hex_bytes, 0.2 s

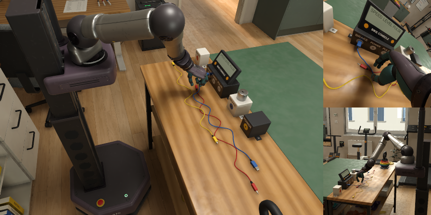R 180 754 910, 1 100 5, 100 -1 4, 25, tips 15 27 124, 23 66 125, 7 67 125, -10 41 66, -22 39 60. Base. Camera 816, 0 71 70, 100 -1 0

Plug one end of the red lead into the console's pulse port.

85982C85B800800800BD6800800800800800800800800800800800800800800800800800800
